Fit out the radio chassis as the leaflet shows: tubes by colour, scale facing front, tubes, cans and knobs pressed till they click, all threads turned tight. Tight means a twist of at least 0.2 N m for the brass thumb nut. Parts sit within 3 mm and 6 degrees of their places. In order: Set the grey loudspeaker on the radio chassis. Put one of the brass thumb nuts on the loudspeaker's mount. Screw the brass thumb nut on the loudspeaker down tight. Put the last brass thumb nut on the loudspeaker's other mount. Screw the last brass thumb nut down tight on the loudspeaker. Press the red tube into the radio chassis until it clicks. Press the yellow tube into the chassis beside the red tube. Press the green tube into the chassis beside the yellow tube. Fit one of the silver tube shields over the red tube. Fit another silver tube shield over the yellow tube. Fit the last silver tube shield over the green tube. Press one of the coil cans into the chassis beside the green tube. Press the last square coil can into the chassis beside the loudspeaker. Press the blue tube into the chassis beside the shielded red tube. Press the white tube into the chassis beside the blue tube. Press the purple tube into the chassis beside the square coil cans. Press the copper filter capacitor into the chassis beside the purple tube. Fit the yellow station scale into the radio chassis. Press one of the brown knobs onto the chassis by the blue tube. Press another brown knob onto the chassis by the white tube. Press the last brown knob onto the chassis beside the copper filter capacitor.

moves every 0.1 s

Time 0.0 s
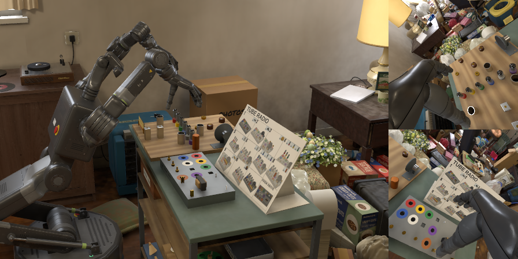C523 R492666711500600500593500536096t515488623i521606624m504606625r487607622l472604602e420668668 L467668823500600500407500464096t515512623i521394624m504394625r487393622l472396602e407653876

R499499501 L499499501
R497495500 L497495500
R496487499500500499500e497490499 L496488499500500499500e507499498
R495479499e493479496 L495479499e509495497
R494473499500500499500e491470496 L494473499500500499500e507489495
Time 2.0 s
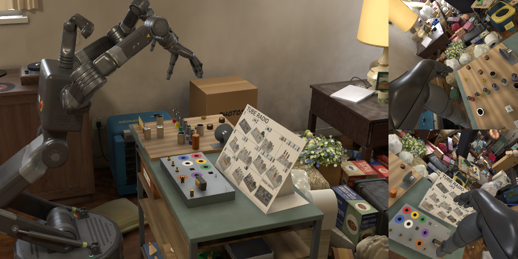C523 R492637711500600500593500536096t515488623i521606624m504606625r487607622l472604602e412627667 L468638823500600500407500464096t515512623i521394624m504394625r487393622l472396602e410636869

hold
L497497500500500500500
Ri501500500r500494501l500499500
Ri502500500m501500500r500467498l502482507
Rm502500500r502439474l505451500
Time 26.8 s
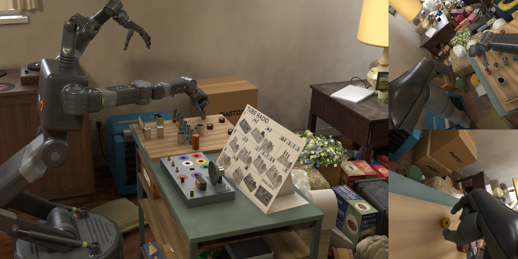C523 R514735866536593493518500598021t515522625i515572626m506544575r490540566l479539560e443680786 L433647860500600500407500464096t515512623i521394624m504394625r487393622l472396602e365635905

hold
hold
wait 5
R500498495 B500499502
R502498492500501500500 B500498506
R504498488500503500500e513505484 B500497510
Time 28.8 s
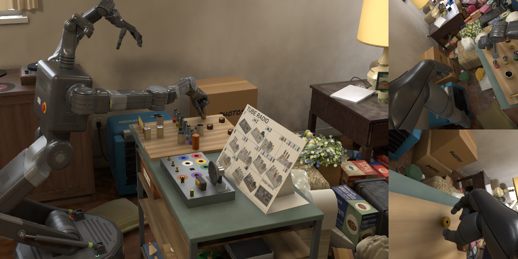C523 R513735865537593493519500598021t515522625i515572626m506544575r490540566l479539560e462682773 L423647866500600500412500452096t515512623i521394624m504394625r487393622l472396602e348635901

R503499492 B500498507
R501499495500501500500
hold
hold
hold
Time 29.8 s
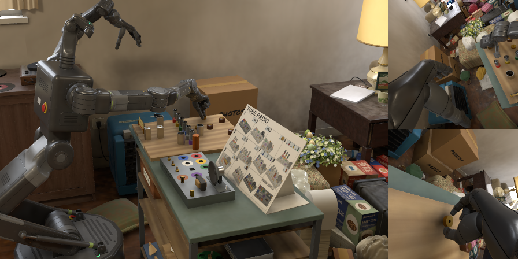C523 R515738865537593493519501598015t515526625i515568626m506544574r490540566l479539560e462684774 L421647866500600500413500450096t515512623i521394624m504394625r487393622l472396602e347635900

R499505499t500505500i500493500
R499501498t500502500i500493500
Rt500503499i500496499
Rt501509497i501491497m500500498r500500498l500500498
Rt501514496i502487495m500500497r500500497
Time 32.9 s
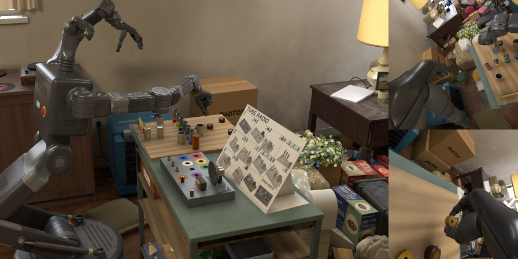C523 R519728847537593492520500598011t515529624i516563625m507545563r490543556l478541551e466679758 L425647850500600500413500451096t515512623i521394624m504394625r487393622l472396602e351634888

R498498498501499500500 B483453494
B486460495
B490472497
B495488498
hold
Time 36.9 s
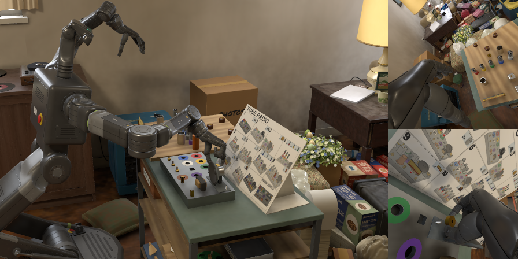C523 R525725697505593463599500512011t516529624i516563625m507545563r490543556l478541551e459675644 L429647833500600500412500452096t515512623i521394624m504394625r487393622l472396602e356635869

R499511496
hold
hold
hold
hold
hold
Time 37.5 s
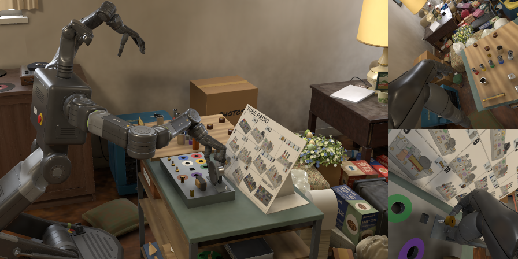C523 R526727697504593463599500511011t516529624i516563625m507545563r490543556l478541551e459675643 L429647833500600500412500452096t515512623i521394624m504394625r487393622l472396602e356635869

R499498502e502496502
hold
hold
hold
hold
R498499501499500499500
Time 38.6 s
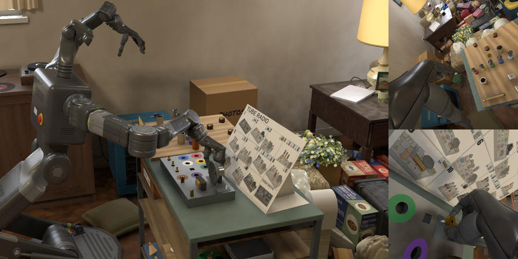C523 R525729698505592461599499511011t516529624i516563625m507545563r490543556l478541551e459675644 L429647833500600500412500452096t515512623i521394624m504394625r487393622l472396602e356635869

R499503500
R499503500
R499504500
R499504500
R499503501
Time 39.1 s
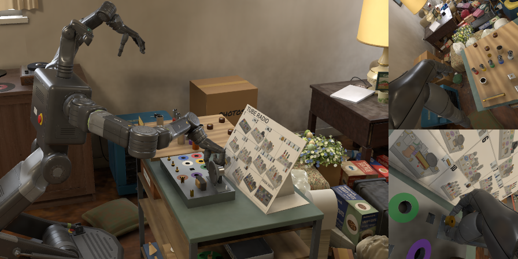C523 R525732697505592461599499511011t516529624i516563625m507545563r490543556l478541551e459676644 L429647833500600500412500452096t515512623i521394624m504394625r487393622l472396602e356635869

R499502501
hold
R499501500
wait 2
Rt501508498i501493498m500500501r500500501l500500501
Rt500496500i500504500m500500502r500499502l500499502
Rt498496500i502505500m500500503r500499502
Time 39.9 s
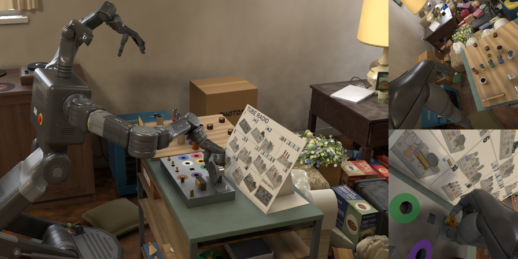C523 R525732698505592461599499511014t514527624i516565625m507545564r490542557l478541552e460676645 L429647833500600500412500452096t515512623i521394624m504394625r487393622l472396602e356635869

Rt493498500i506503500r500499502l501499502
Rt488502500i512498500m500500502r500500502
Rt486507500i513493500m500500502l501500502
Rt491508500i509492500r500500501
Rt500510500i501491499m500500502r500500501
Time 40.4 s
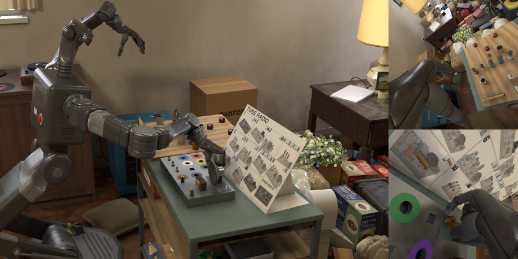C523 R525732698505592462599499511008t499530624i531561625m507545567r490542560l479540554e460676645 L429647833500600500412500452096t515512623i521394624m504394625r487393622l472396602e356635869

Rt508513499i494488497r500500501
Rt513515498i492485495l500500501
Rt514510499i494490497r500500501
hold
Rt513511498i493490496
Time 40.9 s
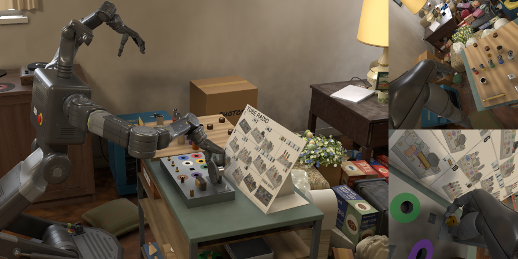C523 R525732698505592462599499511004t505531625i528556625m507545569r490542561l479540556e460676645 L429647833500600500412500452096t515512623i521394624m504394625r487393622l472396602e356635869

Rt511512496i493491495
Rt511513495m500500501
Rt511514495i494490495
Rt510515495i495489495
Ri496488495
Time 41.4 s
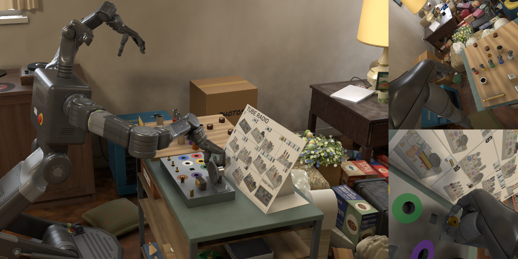C523 R525733698505592462599500512008t515530624i519561625m507545569r490542561l479540556e460676645 L429647833500600500412500452096t515512623i521394624m504394625r487393622l472396602e356635869

Rt506515495
Rt501497500i497502500
Rt500494500i498505500
Rt499494500i499505500
Rt494496500i504503500
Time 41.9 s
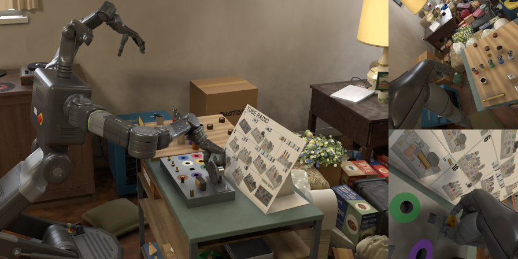C523 R525732697505592461599500511016t517525624i515567625m507545569r490542561l479540556e460676645 L429647833500600500412500452096t515512623i521394624m504394625r487393622l472396602e356635869

Rt488501500i510499500
Rt484505500i514494500
Rt486508500i512492500
Rt495509499i505491499
Rt505512499i497489498
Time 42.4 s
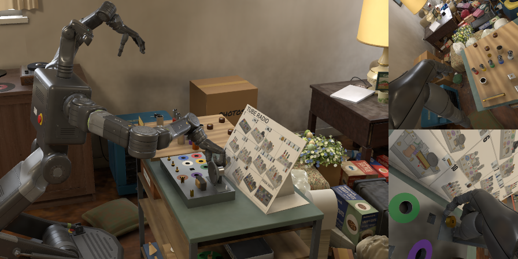C523 R525732697505592462599499511004t499533624i531558625m507545569r490542561l479540556e460676645 L429647833500600500412500452096t515512623i521394624m504394625r487393622l472396602e356635869

Rt512514498i492486496
Rt514510499
Rt514510499i494490496
Rt513511498i494491496
Rt511512497i494491495
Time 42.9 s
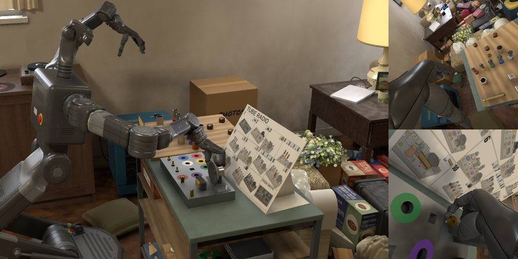C523 R525732698505592462599499512005t506531625i526557625m507545569r490542561l479540556e460676645 L429647833500600500412500452096t515512623i521394624m504394625r487393622l472396602e356635869

Rt511513496i494491495
Rt511514495i494490495
Rt511514495i495489495
Rt510515495i496487495
Ri497486495
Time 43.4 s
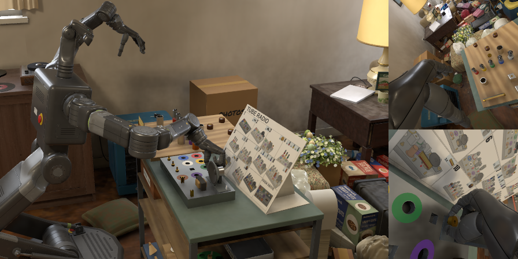C523 R525733698505592462599500512008t515530624i518562626m507545569r490542561l479540556e460676645 L429647833500600500412500452096t515512623i521394624m504394625r487393622l472396602e356635869

Rt502498500i496502500
Rt501495500i498504500
R499498498t499494500i498505500
Rt497496500i502503500
Rt491499500i508500500
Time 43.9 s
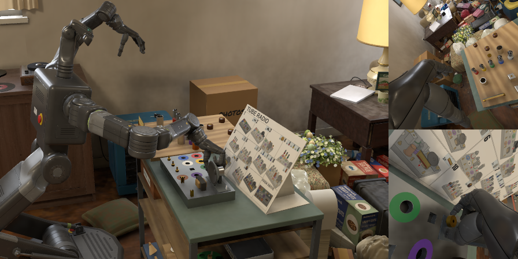C523 R525732697505592461599499511017t516525624i515567626m507545569r490542561l479540556e459676645 L429647833500600500412500452096t515512623i521394624m504394625r487393622l472396602e356635869

Rt485504500i513496500
Rt485508500i514493500
Rt491509499i508492499
Rt501511499i500490498
Rt510513498i494487496
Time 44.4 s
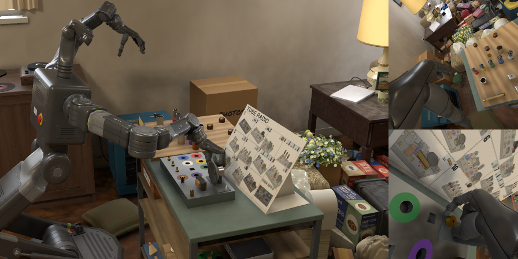C523 R525732697505592462599499511003t500533624i530557625m507545569r490542561l479540556e460676645 L429647833500600500412500452096t515512623i521394624m504394625r487393622l472396602e356635869

Rt513514498i492486495
Rt514510499i494490497
Ri493490497
Rt512511498i493491496
Rt512512496
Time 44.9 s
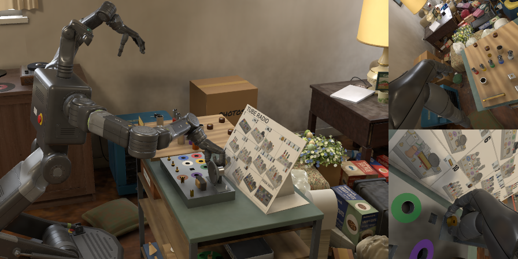C523 R525733698505592462599500512005t507531625i525558626m507545569r490542561l479540556e460676645 L429647833500600500412500452096t515512623i521394624m504394625r487393622l472396602e356635869

Ri495490495
Rt511514495i495489495
Rt510515495i495488495
Ri496487495
Rt507515495
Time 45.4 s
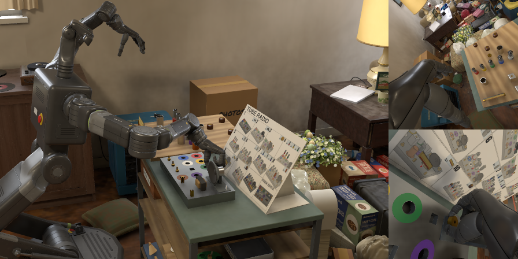C523 R525733698505592462599500512008t516531624i518562626m507545569r490542561l479540556e460676645 L429647833500600500412500452096t515512623i521394624m504394625r487393622l472396602e356635869

Rt501497500i497502500
Rt500493500i497505500
Rt498493500i499505499
Rt493496500i505502499
Rt487502500i511498500
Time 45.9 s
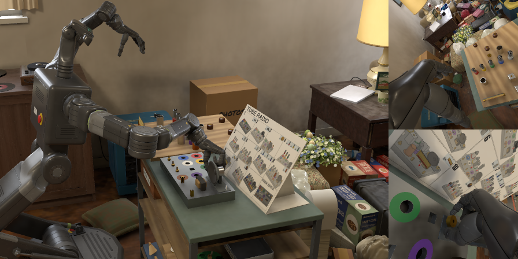C523 R525732697505592462599500511017t514524624i517567625m507545569r490542561l479540556e459676645 L429647833500600500412500452096t515512623i521394624m504394625r487393622l472396602e356635869

Rt484507500i514494500
Rt489509500i511492500
Rt498510499i504491499
Rt507512499i496488498
Rt512514498i492486496
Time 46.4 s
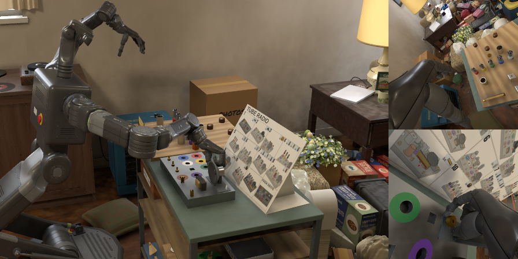C523 R525732697505592462599499511002t501533624i529556625m507545569r490542561l479540556e460676645 L429647833500600500412500452096t515512623i521394624m504394625r487393622l472396602e356635869

Rt514510499i493489496
Ri494490496
Rt512511498i494491496
Rt511512496i494491495
Rt512513496i494490495
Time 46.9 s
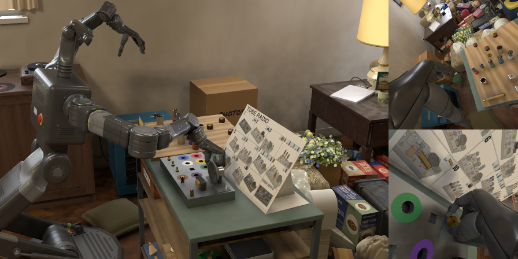C523 R525733698505592462599500512006t508531625i525558625m507545569r490542561l479540556e460676645 L429647833500600500412500452096t515512623i521394624m504394625r487393622l472396602e356635869

Rt511513495i494489495
Rt510514495i494488495
Rt509515495
Rt508515495
Rt502498500i497501500
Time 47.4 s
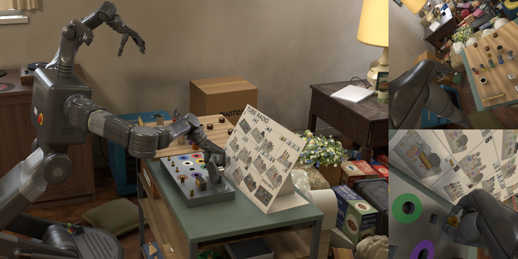C523 R525733698505592462599500512008t517531624i517563626m507545569r490542561l479540556e460676645 L429647833500600500412500452096t515512623i521394624m504394625r487393622l472396602e356635869

Rt500495500i497504500
Rt499494500i498505500
Rt496496500i503503499
Rt490499500i510499500
Rt485504500i514495500
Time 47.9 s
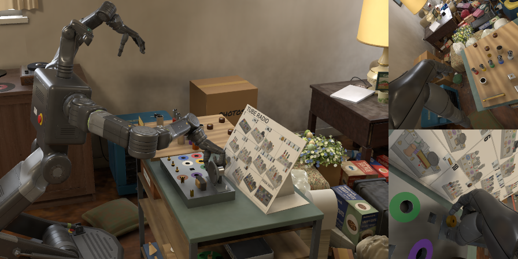C523 R525733697505592461599499511016t510525624i522567626m507545569r490542561l479540556e459676644 L429647833500600500412500452096t515512623i521394624m504394625r487393622l472396602e356635869

Rt485508500i513492500
Rt493509500i506492499
Rt503511499i498490498
Rt511514498i493487496
Rt512514498i492486496
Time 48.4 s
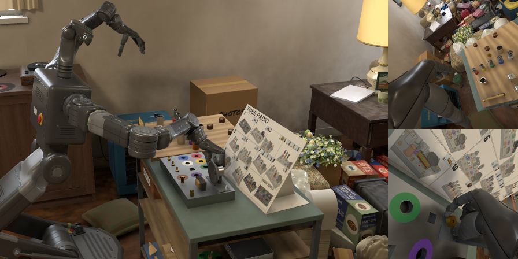C523 R525732697505592462599499511002t501533624i529556625m507545569r490542561l479540556e460676645 L429647833500600500412500452096t515512623i521394624m504394625r487393622l472396602e356635869

Rt514510499i494490497
Ri494490496
Rt512511497i494491495
Rt512512496i494490495
Rt512513495i494490495
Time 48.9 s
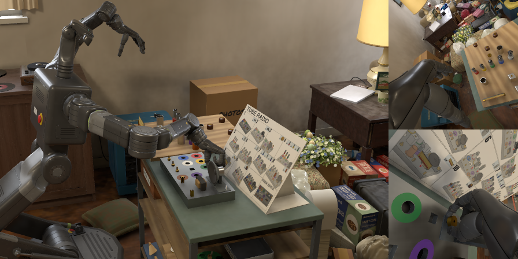C523 R525733698505592462599500512007t509530625i524559625m507545569r490542561l479540556e460676645 L429647833500600500412500452096t515512623i521394624m504394625r487393622l472396602e356635869

Rt511514495i494489495
Rt509515495
Rt508515495i497486495
hold
Rt500496500i497502500
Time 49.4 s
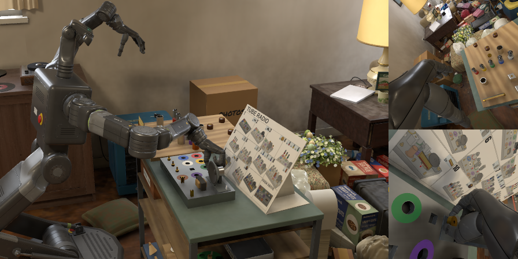C523 R525733698505592462599500512008t518531624i516563626m507545569r490542561l479540556e460676645 L429647833500600500412500452096t515512623i521394624m504394625r487393622l472396602e356635869

Rt499493500i498505499
Rt496493500i500504499
Rt491497500i506502500
Rt486503500i513497500
Rt485507500i515493500
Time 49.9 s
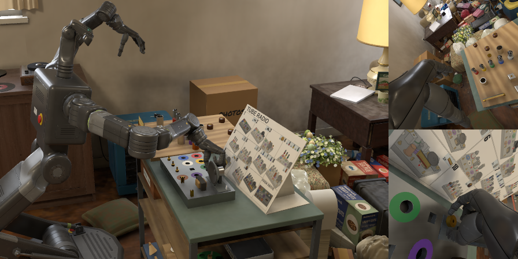C523 R525733697505592461599499511014t506526624i525566625m507545569r490542561l479540556e459676644 L429647833500600500412500452096t515512623i521394624m504394625r487393622l472396602e356635869

Rt490509500i510492500
Rt499510500i501491499
Rt508513499i494488497
Rt513514498i492486495
Rt514510499i494490497
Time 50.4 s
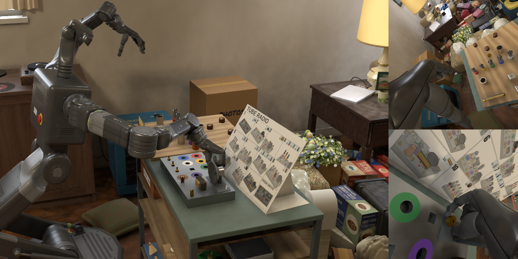C523 R525732698505592462599499511002t501533625i528556625m507545569r490542561l479540556e460676645 L429647833500600500412500452096t515512623i521394624m504394625r487393622l472396602e356635869

Rt514510499
Rt513511498i494490496
Rt511512496i494490495
Rt511513495i493490495
Rt511514495
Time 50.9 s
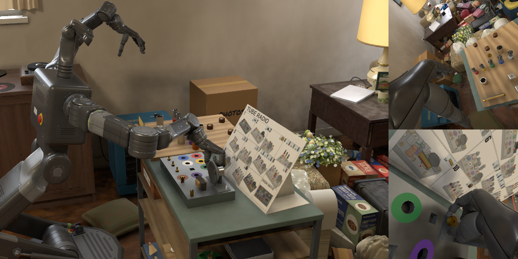C523 R525733698505592462599500512007t510530625i523559625m507545569r490542561l479540556e460676645 L429647833500600500412500452096t515512623i521394624m504394625r487393622l472396602e356635869

Rt510515495i494488495
Rt509515495
Ri497486495
Rt501497500i497502500
Rt499494500i498505500
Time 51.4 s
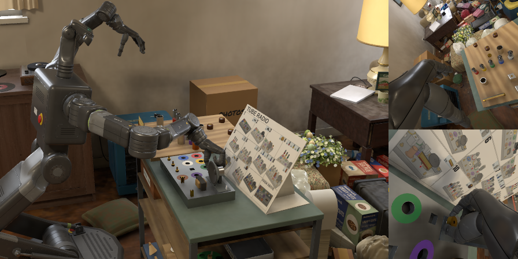C523 R525733698505592462599500512009t518530624i516563626m507545569r490542561l479540556e460676645 L429647833500600500412500452096t515512623i521394624m504394625r487393622l472396602e356635869

Rt498493500
Rt494496500i504503500
Rt488501500i510499500
Rt484506500i514495500
Rt487508500i513492500
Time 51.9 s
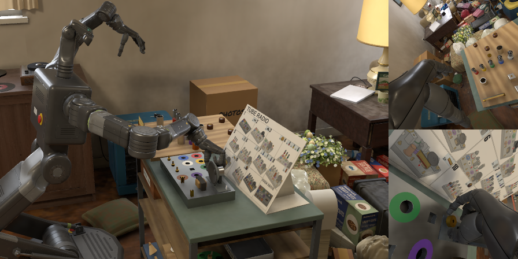C523 R525733697505592461599499511014t505526625i525566626m507545569r490542561l479540556e459676645 L429647833500600500412500452096t515512623i521394624m504394625r487393622l472396602e356635869

Rt495509500i505491499
Rt505512499i497489497
Rt512514498i492486495
Rt514510499i493489496
Rt514510499
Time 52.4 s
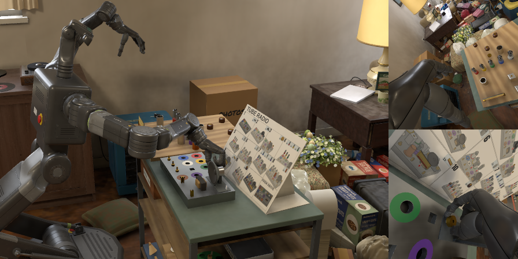C523 R525732698505592462599499512004t504532625i528556625m507545569r490542561l479540556e460676645 L429647833500600500412500452096t515512623i521394624m504394625r487393622l472396602e356635869

Rt513510498i494490496
Rt511512497i494490496
Rt511513496i493490495
Rt511514495i494490495
Rt511514495i495489495
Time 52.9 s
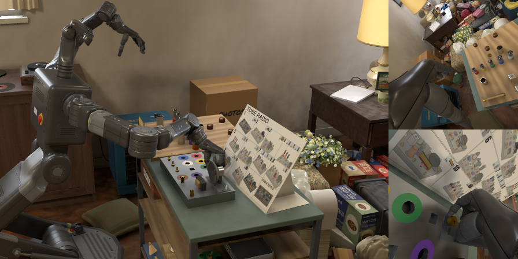C523 R525733698505592462599500512007t511530625i522560625m507545569r490542561l479540556e460676645 L429647833500600500412500452096t515512623i521394624m504394625r487393622l472396602e356635869

Rt509515495i496487495
Rt507515495
Rt501498500i496501500
Rt500495500i498503500
Rt499493500i498505500
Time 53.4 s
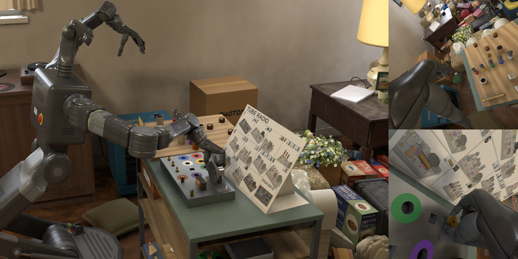C523 R525733698505592462599500512012t517528624i515565626m507545569r490542561l479540556e460676645 L429647833500600500412500452096t515512623i521394624m504394625r487393622l472396602e356635869

Rt497495500i502503500
Rt491499500i508500500
Rt485504500i513496500
Rt485508499i514493499
Rt491509499i508492499
